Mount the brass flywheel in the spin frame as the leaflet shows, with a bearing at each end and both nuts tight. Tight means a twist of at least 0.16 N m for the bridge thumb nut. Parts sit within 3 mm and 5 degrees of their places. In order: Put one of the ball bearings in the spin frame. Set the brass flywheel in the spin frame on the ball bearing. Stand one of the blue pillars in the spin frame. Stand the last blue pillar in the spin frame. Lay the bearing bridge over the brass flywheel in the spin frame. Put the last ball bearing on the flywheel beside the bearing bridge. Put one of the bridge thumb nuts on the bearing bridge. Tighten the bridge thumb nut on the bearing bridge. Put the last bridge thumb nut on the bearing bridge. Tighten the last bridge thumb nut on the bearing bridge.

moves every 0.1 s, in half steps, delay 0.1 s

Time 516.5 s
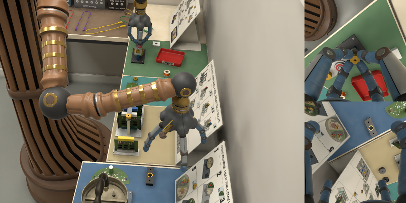C543 R531743456500600500480500598196t500390679i609500679m500609679r391500679e429694454 L494776682500600500511500599019t500519678i520500678m501481679r481499678e443659760

L498498502498608500500
L498498502500608500500
L498496502500608500500
L498498502500608500500
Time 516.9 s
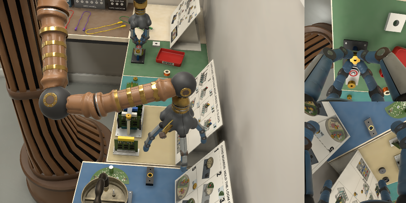C543 R531743456500600500480500598196t500390679i609500679m500609679r391500679e429694454 L494776682500600500581500559019t500519678i520500678m501481679r481499678e455644756

L498498502500608500500e559430467
L498496502500608500500
L498498502500608500500
L498498502498608500500t500496498i494501497m500507496r506500497
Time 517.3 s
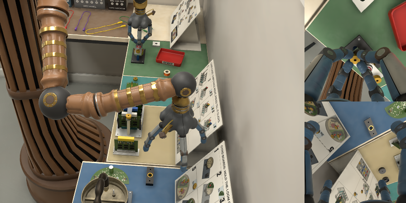C543 R531743456500600500480500598196t500390679i609500679m500609679r391500679e429694454 L494776682500600500598500480019t500519678i520500678m501481679r481499678e468630748

L498496504500608500500t500499500i499500500m500501500r501500500
L498496502500586500500t500501500i501500500m500499500r499500500
L498498502500542500500t500501500i502500500m501498500r499499500
L498500504500510500500t500502499i502500499m501498499r498499499
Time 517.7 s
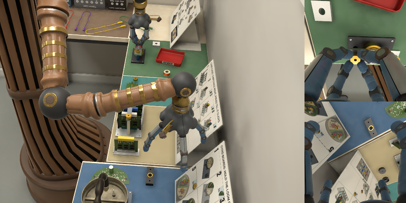C543 R531743456500600500480500598196t500390679i609500679m500609679r391500679e429694454 L494776682500600500565500424021t500520679i520500679m500480680r480500679e476621741

Lt500503500i503500500m501498500r497499500
L498498502i502500500m500498500r497500500
L498498500500478500500r498500500
L498500500500436500500t500501500m499498500
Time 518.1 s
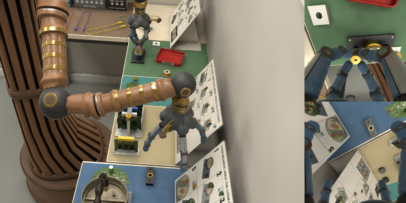C543 R531743456500600500480500598196t500390679i609500679m500609679r391500679e429694454 L494776682500600500561500421026t500523679i523500678m501478679r477499679e476620740

L496500502500404500500i501500500
L496500502500392500500
L498500502500392500500
L498500502500392500500
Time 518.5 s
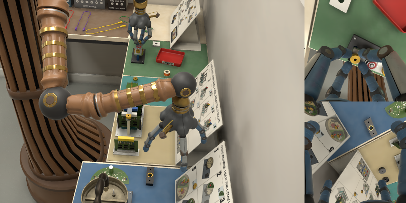C543 R531743456500600500480500598196t500390679i609500679m500609679r391500679e429694454 L494776682500600500599500483028t500524679i524500678m500476679r476499679e464634751

L498500500500392500500
L498500500500392498500
L498500500500392498500
L496500500500392500500e450566516
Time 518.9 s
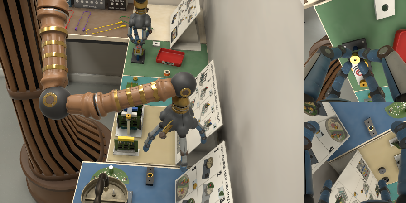C543 R531743456500600500480500598196t500390679i609500679m500609679r391500679e429694454 L494776682500600500585500553029t500524679i524500678m500476679r476499679e454644757

L498502502500394500500
L498502502500394500500
L498500502500392500500
L498498500502392500500
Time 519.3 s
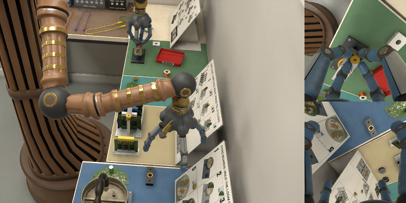C543 R531743456500600500480500598196t500390679i609500679m500609679r391500679e429694454 L494776682500600499518501598029t500524679i524500678m500476679r476499679e442660760

L498500500502392500500
L498500500500392500500e449572487
L498500502500392500500
L498500502502392500500
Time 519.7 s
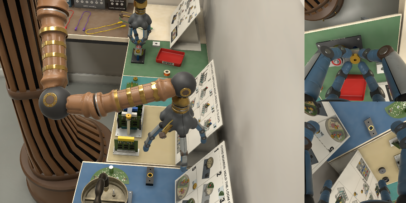C543 R531743456500600500480500598196t500390679i609500679m500609679r391500679e429694454 L494776682500600499431500573029t500524679i524500678m500476679r476499679e426680757

L498500500502392500500
L498500500502392498500
L498502502502392498500
L498500502500394500500e454574450
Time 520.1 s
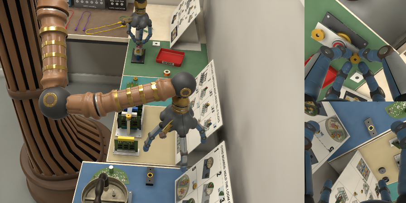C543 R531743456500600500480500598196t500390679i609500679m500609679r391500679e429694454 L494776682500600500400500498029t500524679i524500678m500476679r476499679e414699749

L498500500500394500500
L498500500502392500500
L498500500502392500500
L498500500502392500500e465568423
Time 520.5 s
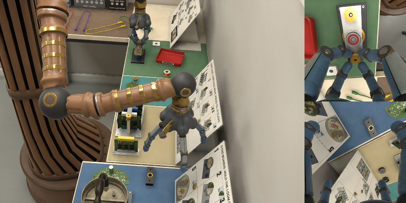C543 R531743456500600500480500598196t500390679i609500679m500609679r391500679e429694454 L494776682500600499427499432029t500524679i524500678m500476679r476499679e406711738

L496500500502392500500
L498500502502392500500
L498500502502392500500t500495500i496500500m500506499r504501500
L498500500502394500500e483550400
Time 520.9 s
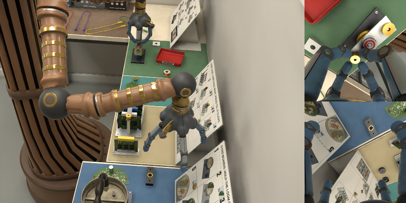C543 R531743456500600500480500598196t500390679i609500679m500609679r391500679e429694454 L494776682500600499502499400029t500524679i524500678m500476679r476499679e398726719

L498500500502414500500t500495500i496500500r504500500
L498500502502456500500t500501500i495500500m500501500r505500500
L498500502t500501500i495500500r505500500
Lt500497498i497500498m500504498r503500498
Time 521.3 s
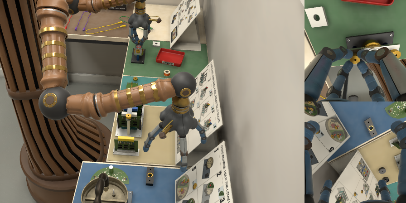C543 R531743456500600500480500598196t500390679i609500679m500609679r391500679e429694454 L494776682500600499559499419022t500521679i520500679m500479679r480500679e396734702

Lt500493497i493500495m500508496r507500495
L498500502502520500500t500490496i489500493m500513494r511500493
L498500502500560498500t500491496r512500494
L498498502500590498500
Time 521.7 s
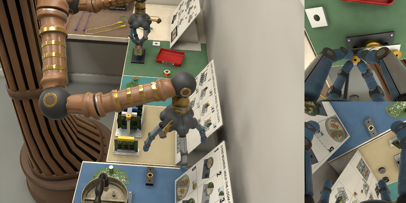C543 R531743456500600500480500598196t500390679i609500679m500609679r391500679e429694454 L494776682500600500553500416019t500519679i519500678m500481678r481500678e396733704

L498498502500600500500m500512494r511500494e523450598
L498500502498600500500
L498498502498600500500
L498498502498600500500e535434585
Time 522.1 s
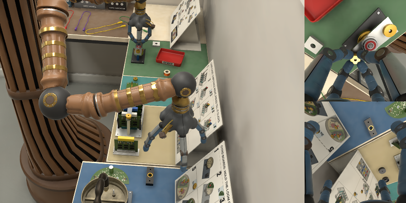C543 R531743456500600500480500598196t500390679i609500679m500609679r391500679e429694454 L494776682500600501485501401018t500519679i519500678m500481679r481500678e400723723

L498498502498600500500
L498498502498600500500
L498498502498600500500
L498498502498602500500
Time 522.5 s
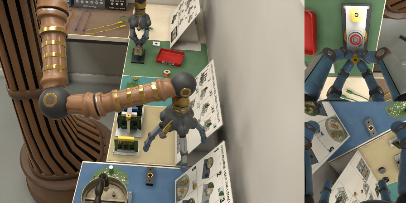C543 R531743456500600500480500598196t500390679i609500679m500609679r391500679e429694454 L494776682500600501421501439018t500519679i519500678m500481679r481500678e408709740

L498498502498602500500i490500495r510499494
L498498502498600500500e552422547
L498498502498600500500
L498498502500600500500
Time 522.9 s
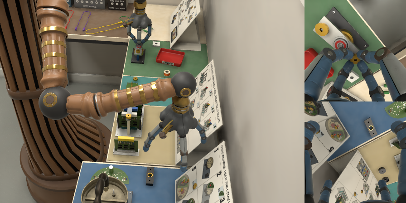C543 R531743456500600500480500598196t500390679i609500679m500609679r391500679e429694454 L494776682500600500402500520018t500519679i519499678m499481679r481501678e421688754

L498498502500600500500i491502495m502512493r510498495
L498498502498600502500
L498498502498600502500
L498498502498602500500
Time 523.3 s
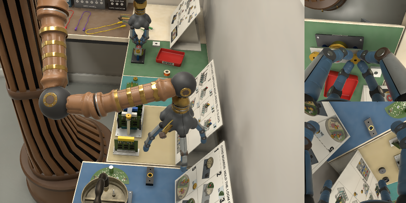C543 R531743456500600500480500598196t500390679i609500679m500609679r391500679e429694454 L494776682500600500436500576018t500519679i519499678m498481678r480501678e429677758

L500498502498602500500t500491495i491504496m505513493r510495495e558424507
L498498502500600500500t500495498i495503498m503507497r505497498
L498498502500600500500t500499500i499500500m501500500r499500500
L496498502500580500500t500501500i500502499m501499500r498500500
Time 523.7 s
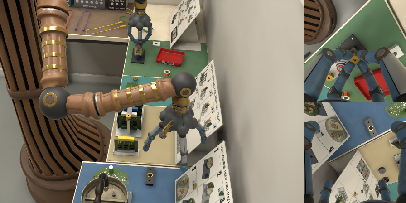C543 R531743456500600500480500598196t500390679i609500679m500609679r391500679e429694454 L494776682500600500517500599018t500519679i520496679m496482678r481501678e444658759

L498498502498540500500t500502499i501502499m502498500r497501500
L498498502498510500500t500502499i502501499m501498500r497500500
Lt500502500i502501500m501497500r497500500
Lt500502500i502500500r499500500
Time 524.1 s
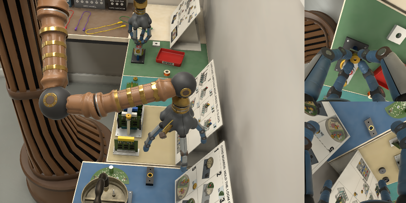C543 R531743456500600500480500598196t500390679i609500679m500609679r391500679e429694454 L494776682500600500543500590024t500522679i522498678m498479679r478502678e446654759

L498502502t500503500i502501500m500497500r498500500
Li502501501m501498500r498499501
L496502500t500502500m502498500r498498501
L496502500i502501501
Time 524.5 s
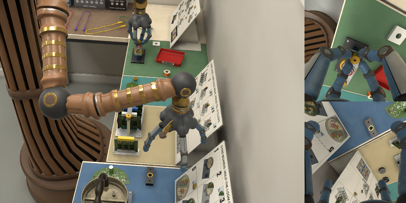C543 R531743456500600500480500598196t500390679i609500679m500609679r391500679e429694454 L494776682500600500543500590029t500524679i523498678m498476679r476502678e446655759

Lt500495500i496501500m501504500r504499500
Lt500495500i495501500
Lt500495500i498501500r505500500
Lt500495500i500501499m500505500r505500500
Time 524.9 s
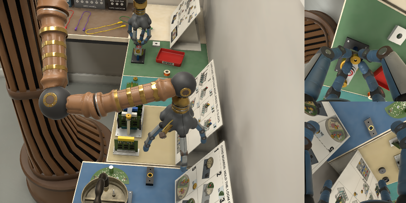C543 R531743456500600500480500598196t500390679i609500679m500609679r391500679e429694454 L494776682500600500543500591024t500522679i524499680m500478679r478500679e446655759

L500500502t500500499m500505500r500499500
Lt500499499i497501499m500501500r502500499
Lt500492496i488500495m500510494r511500494
Lt500485492i478500489m500519488r521500488
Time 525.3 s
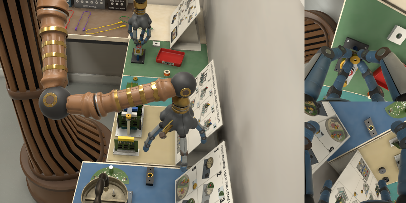C543 R531743456500600500480500598196t500390679i609500679m500609679r391500679e429694454 L494776682500600500543500591022t500521679i523500679m500480680r479500679e446655759

Lt500484491i479500488m500522486r522500487
Lt500486492i481500489m500521487r521500488
Lt500485491i480501488m500522486r522500487
Lt500483490i477501486m501525484r525500485
Lt500481489i475501484m501528482r527500483
Lt500480488i474501483m501529481r528500482
Lr528499482
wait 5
L498496502
hold
hold
L498496502500522500500
